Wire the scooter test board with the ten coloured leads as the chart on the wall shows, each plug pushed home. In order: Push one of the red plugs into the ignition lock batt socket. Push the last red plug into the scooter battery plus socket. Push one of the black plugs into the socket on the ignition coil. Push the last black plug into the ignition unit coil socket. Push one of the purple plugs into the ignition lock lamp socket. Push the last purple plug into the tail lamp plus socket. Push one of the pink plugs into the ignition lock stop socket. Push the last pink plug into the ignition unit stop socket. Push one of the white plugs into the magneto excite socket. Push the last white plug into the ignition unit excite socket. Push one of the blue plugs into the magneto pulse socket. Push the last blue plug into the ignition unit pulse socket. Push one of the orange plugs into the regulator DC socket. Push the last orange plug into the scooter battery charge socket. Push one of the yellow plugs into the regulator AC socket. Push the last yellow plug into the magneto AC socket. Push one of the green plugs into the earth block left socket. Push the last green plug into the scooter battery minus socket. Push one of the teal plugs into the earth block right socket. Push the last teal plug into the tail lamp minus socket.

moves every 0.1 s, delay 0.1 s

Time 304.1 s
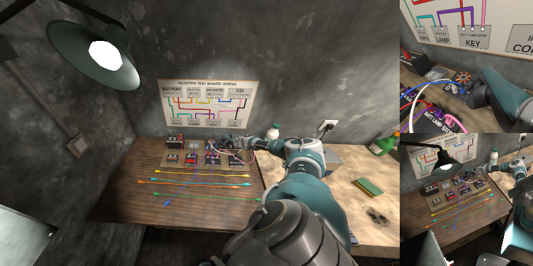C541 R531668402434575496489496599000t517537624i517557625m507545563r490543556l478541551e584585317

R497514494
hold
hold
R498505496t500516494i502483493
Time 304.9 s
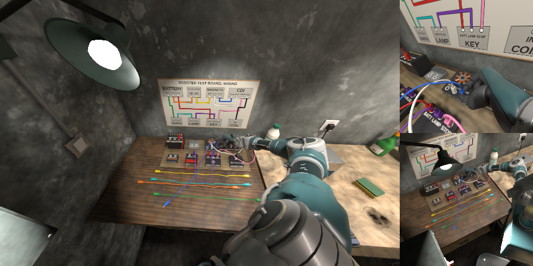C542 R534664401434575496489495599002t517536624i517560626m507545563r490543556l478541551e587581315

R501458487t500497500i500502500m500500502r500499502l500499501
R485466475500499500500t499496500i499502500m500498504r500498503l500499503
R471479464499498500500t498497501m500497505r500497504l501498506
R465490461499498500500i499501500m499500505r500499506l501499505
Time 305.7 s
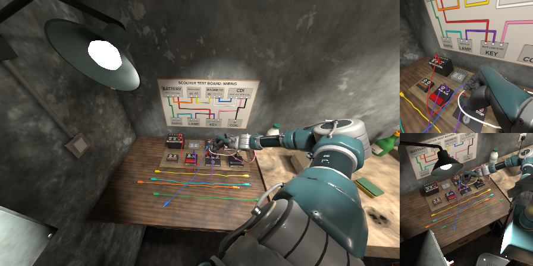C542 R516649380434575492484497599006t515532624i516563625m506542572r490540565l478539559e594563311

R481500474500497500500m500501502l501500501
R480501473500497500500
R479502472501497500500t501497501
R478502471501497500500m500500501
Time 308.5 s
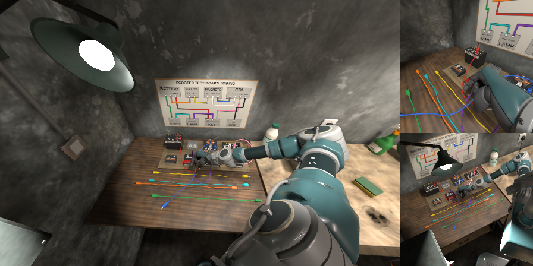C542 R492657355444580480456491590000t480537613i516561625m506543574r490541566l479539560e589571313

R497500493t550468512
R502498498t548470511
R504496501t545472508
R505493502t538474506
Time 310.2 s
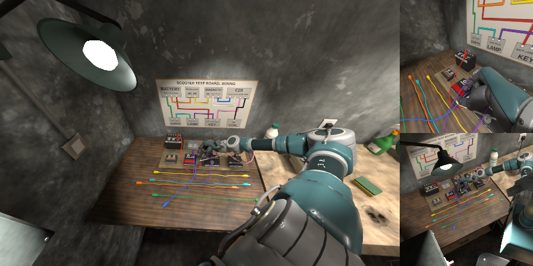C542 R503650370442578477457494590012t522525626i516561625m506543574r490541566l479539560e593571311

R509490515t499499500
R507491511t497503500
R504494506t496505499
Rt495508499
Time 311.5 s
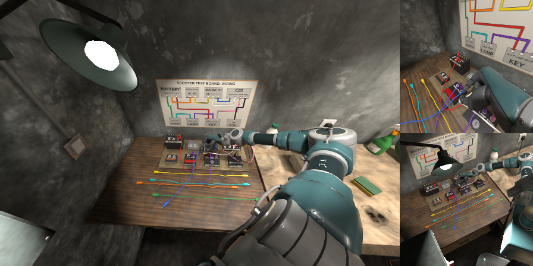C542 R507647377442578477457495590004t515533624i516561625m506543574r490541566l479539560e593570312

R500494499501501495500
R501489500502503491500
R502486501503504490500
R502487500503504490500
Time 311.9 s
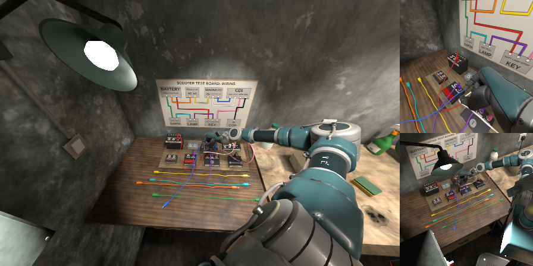C542 R508643377449584481460497591004t515533624i516561625m506543574r490541566l479539560e593565312

R502486501503504489500
R501486501503505489500
R502485501504505487500
R503482502505506484500
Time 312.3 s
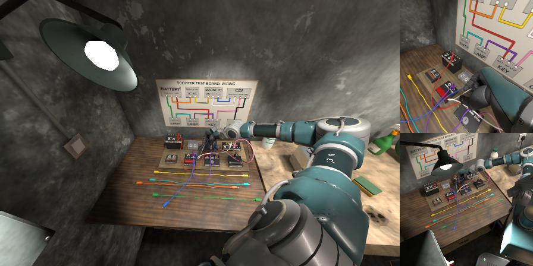C542 R509638379464592487465499594004t515533624i516561625m506543574r490541566l479539560e594561312

R503480503505507483500
R503480503505507483500
R504480503505506482500
R505480504505506482500
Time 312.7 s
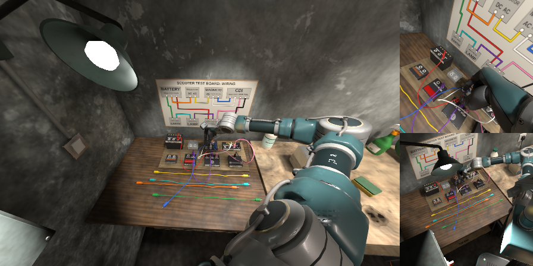C542 R512630381487599497474500597004t515533624i516561625m506543574r490541566l479539560e593563313

R504485503503505486500
R502493500502503493500
hold
hold
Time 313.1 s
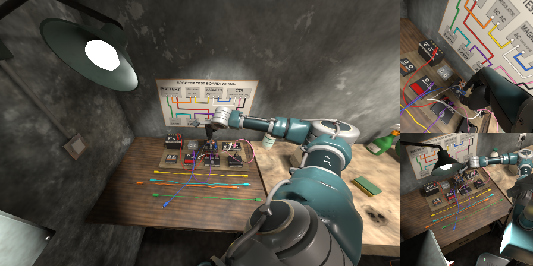C542 R514626382500600501479499598004t515533624i516561625m506543574r490541566l479539560e591566315

hold
R499499499
R498500497
R491502488499498502500
R483505476498496505500
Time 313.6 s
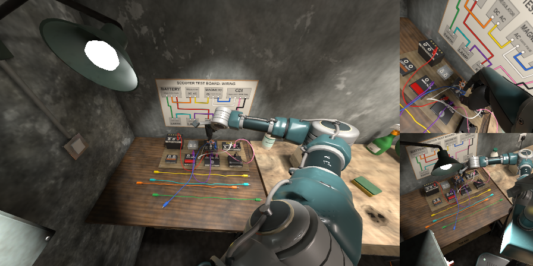C542 R513627382500600500479500598004t515533624i516561625m506543574r490541566l479539560e591566315

R475507466498493508500
R471509460497490510500
R469512457496489512500
R468516457495489512500
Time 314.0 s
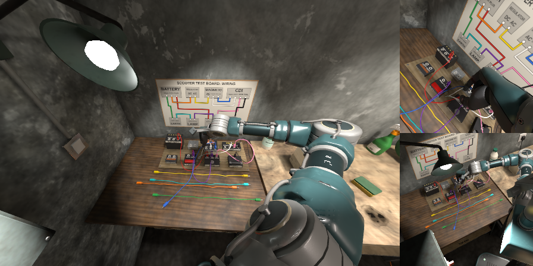C542 R502630368487599496467500595004t515533624i516561625m506543574r490541566l479539560e592565314

R469521459494489512500
R470525461494488512500
R472530462494488512500
R473534464493489511500
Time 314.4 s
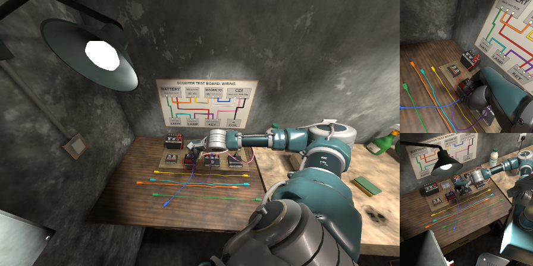C542 R488639351472595484452500588004t515533624i516561625m506543574r490541566l479539560e590572314

R474537466493489511500
R474537467493489511500
R474537467492489510500
R474537467491489510500
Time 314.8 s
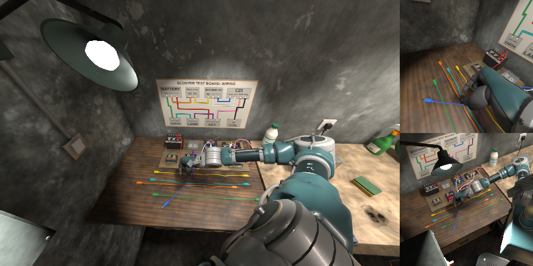C541 R476655336461587469438500579004t515533624i516561625m506543574r490541566l479539560e585586315

R475533469492489509500e479520508
R477528471493491508500e476513512
R480522475494493506500e478508512
R484517479496495504500e481506510
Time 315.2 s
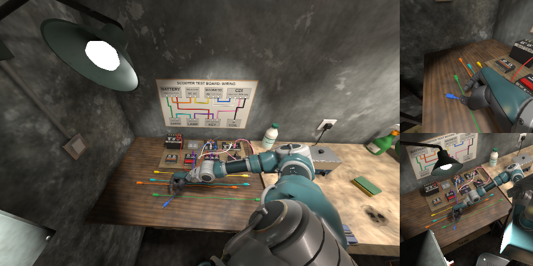C541 R467667324457578455428500570004t515533624i516561625m506543574r490541566l479539560e578592317

R491509488
R497502494
R500499497500500500500
hold
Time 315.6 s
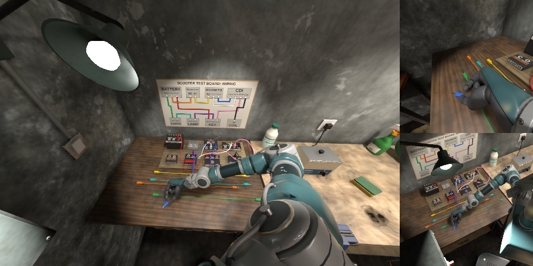C542 R463671319456574450425500566004t515533624i516561625m506543574r490541566l479539560e573594320

R499499498
hold
hold
R499498496
R498498494
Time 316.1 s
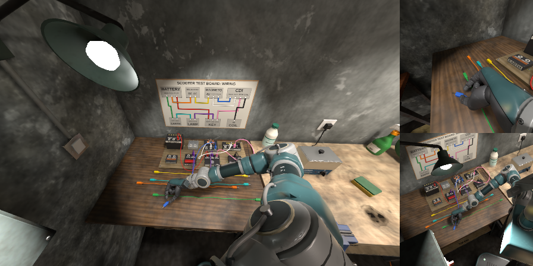C541 R463672319456574450425500566004t515533624i516561625m506543574r490541566l479539560e573594320

hold
hold
hold
R495506495
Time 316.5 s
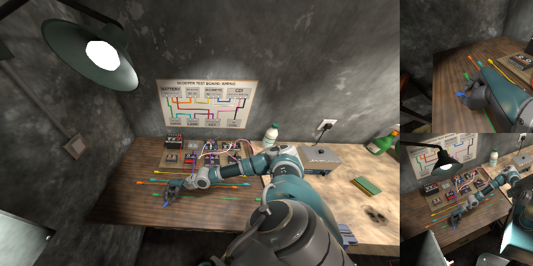C541 R463671318456574450425500566004t515533624i516561625m506543574r490541566l479539560e573595319

R491512493
R492514493
R496512496
R499507497
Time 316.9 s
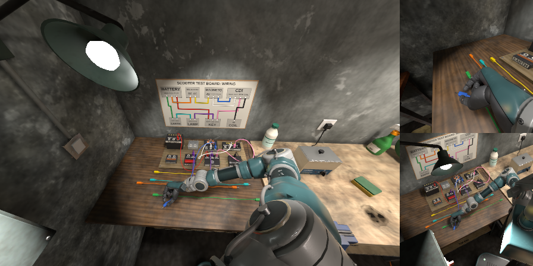C541 R460675317456574450425500566004t515533624i516561625m506543574r490541566l479539560e571600318

hold
hold
hold
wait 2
R500499499
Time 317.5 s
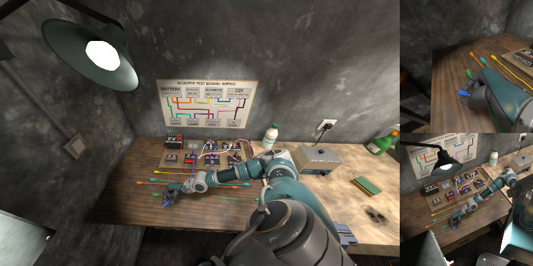C541 R460677317456574450425500566004t515533624i516561625m506543574r490541566l479539560e570600318

hold
hold
R499499498
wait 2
Rt500505500i500495500
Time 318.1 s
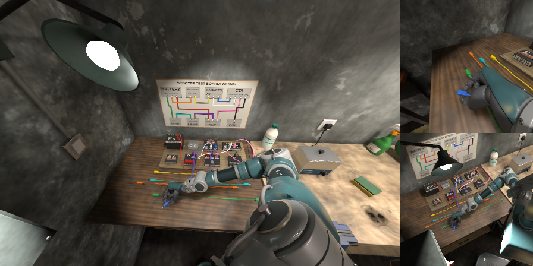C541 R460677317456574450425500566004t515533624i516561625m506543574r490541566l479539560e570600319

hold
Rt500503500i501495500
Rt501511496i502488496m500500499r500500499l500500499
Rt502524490i504477489m500500497r500500497l500500497
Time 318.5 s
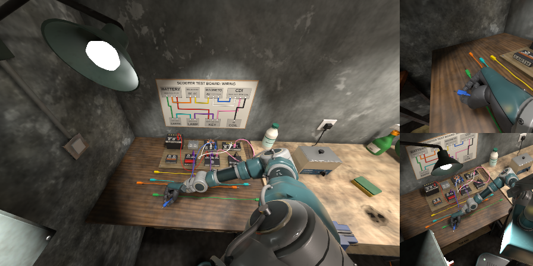C541 R460677317456574450425500566002t515534625i516559626m506543574r490541566l479539560e570600319

Rt504533483i506469482
Rt504532484m500500497r500500497l501500497
Rt507532485i504469483m500500497r500500497
Rm500500497l501501498
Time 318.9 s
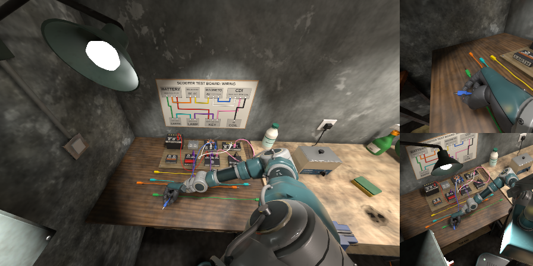C541 R460677317456574450425500566000t513537624i517557625m506543571r490540562l479539556e570600319

Rm500500497r500501497l500501498
R500494497501501500500
R500485498502501499500t508532484m500500497r500501497l500500498
R501474497503503497500
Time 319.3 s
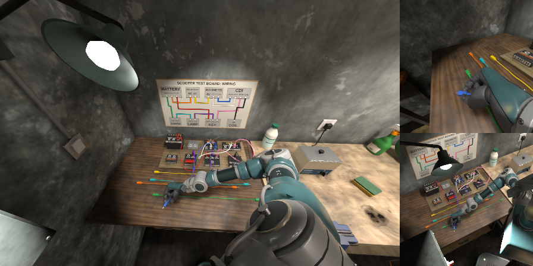C542 R460676317456574450425500566000t513537624i516557625m507544568r490541559l479540554e571600317

R502464498506505494500m500500497r500501498l500501498
R505459502509507491500
R510456510511509490500
R517459517512510489500m500501498r500501499l500501499
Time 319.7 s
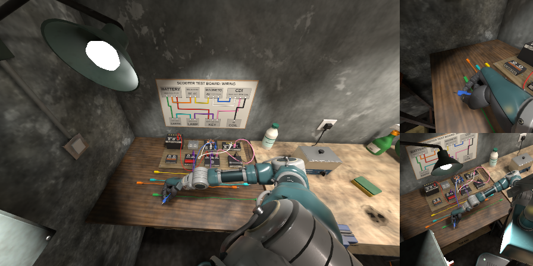C541 R462661319460583462431500573000t513537624i516557625m507544564r490542557l478541552e579601311

R524468524511510488500
R529476529511509488500
R531481531510509487500
R531483532510510487500
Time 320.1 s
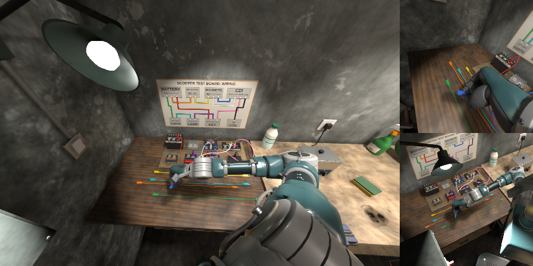C541 R472649329469593479441499581000t513537624i516557625m507545563r490543556l478542551e583594312

R531484532510510487500
R531484532509509486500t509532484
R531484533509509486500
R531486534509509486500
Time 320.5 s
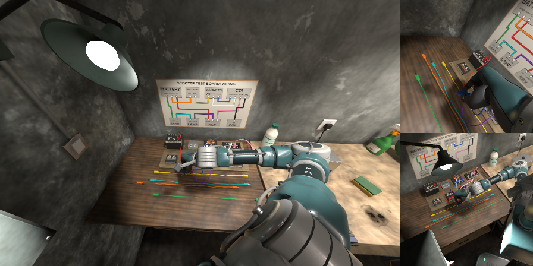C541 R486643344487599496453497588000t514537624i516557625m507545563r490543556l478542551e586585314

R532489534509510486500
R532492534508510485500e500491504
R532495535508509485500t501532485
R532498536507509485500
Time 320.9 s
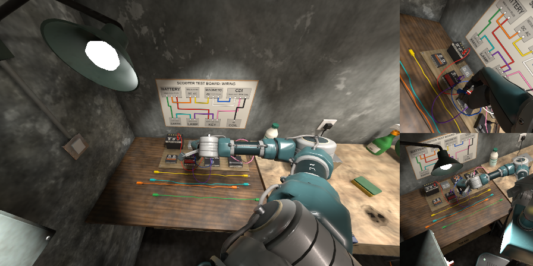C541 R502638362511599509466495594000t520537624i516557625m507545563r490543556l478542551e587580316

R532499535507509485500
R532500535506509484500
R533500536506509484500
R533500537506509484500
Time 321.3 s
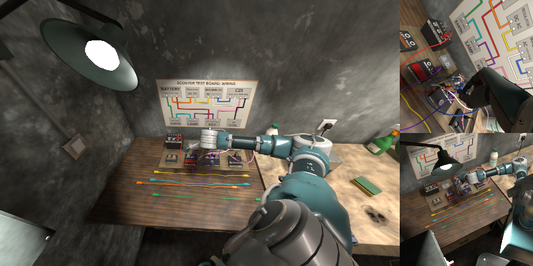C542 R515638376531594515476493597000t520537624i516557625m507545563r490543556l478542551e585581317

R533500537506509484500t499531485
R532502536505509484500
R532505536504509484500
R530511534504509484500
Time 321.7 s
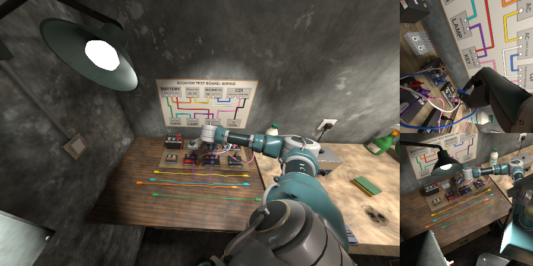C542 R533638394557581515488490599000t519537624i516557625m507545563r490543556l478542551e578588320

R523522527503508485500e476518507
R515530518503506488500e476518505
R508530510
R504524503501500498500
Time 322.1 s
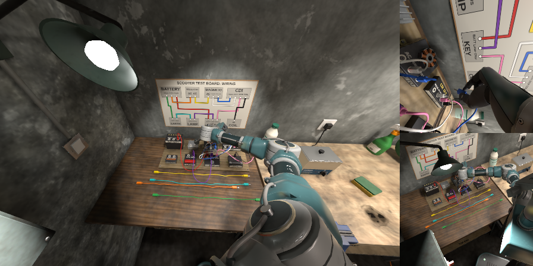C542 R542646404572569510497489599000t519537624i516557625m507545563r490543556l478542551e570593322

R502512499t499531485
hold
hold
Rt500531485i507467482
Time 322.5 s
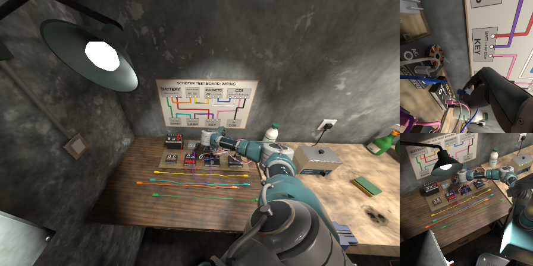C542 R543653405573568511497488599000t517537624i516557625m507545563r490543556l478542551e568596321

hold
R500499499
hold
R500499499
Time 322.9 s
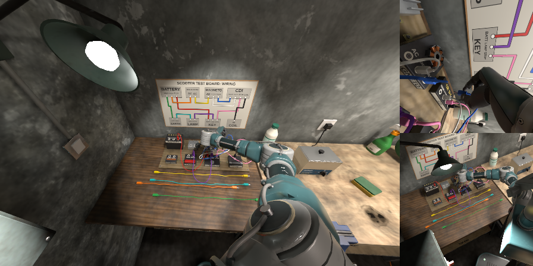C542 R543653405573568511497488599000t513537624i516557625m507545563r490543556l478542551e568596321

hold
Rt508530485
hold
hold
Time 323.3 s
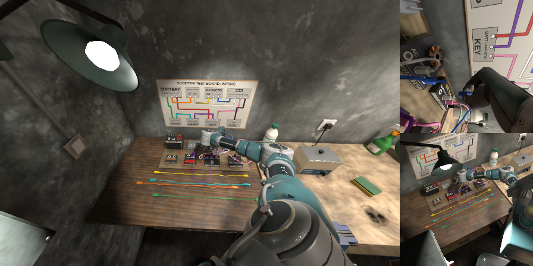C542 R543653405573568511497488599000t510538623i516557625m507545563r490543556l478542551e568596321

Rt510531485
Rt510527488i505472486
Rt510524490i505475488
Rt509522492i504477490
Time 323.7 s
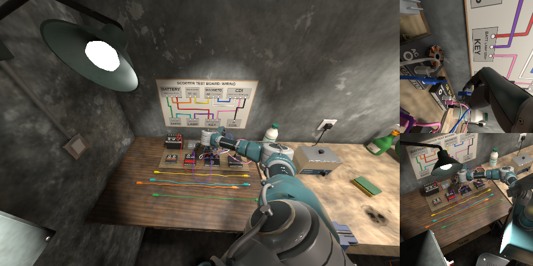C542 R543653405573568511496488599000t511537624i517557625m507545563r490543556l478542551e568596321

Rt508521492i504479491
Rt505520492i504480491
Rt503519493i504481492
hold
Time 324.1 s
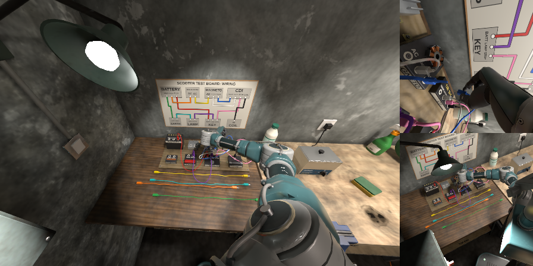C542 R543653405573568511496488599000t517536624i516557625m507545562r490543556l478542551e568596321

Rt502518493i502481492
Rt502517494
Rt504517494
Ri503483493
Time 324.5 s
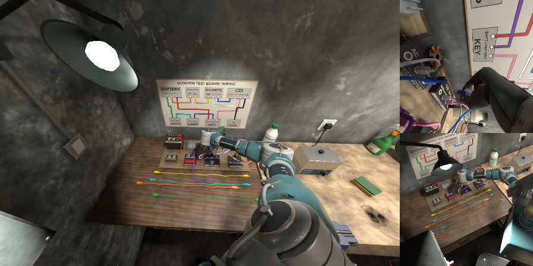C542 R543653405573568511496488599000t515536624i516557625m507545562r490543556l478542551e568596321

hold
hold
R500507498496500499500
R500516498493500497500
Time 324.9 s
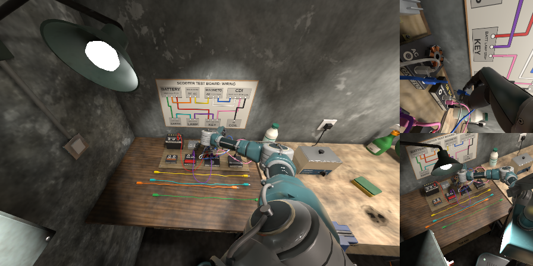C542 R543653405573568510496488599000t517536624i516557625m507545562r490543556l478542551e567597322

R500521498491500496500
R499520498491500497500
R500512498495500498500
Rt501517494
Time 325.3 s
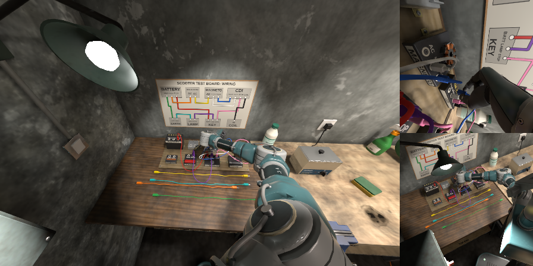C542 R543661405576565503496500600000t517536624i516557625m507545562r490543556l478542551e563600322

hold
hold
R500503499
R499506499
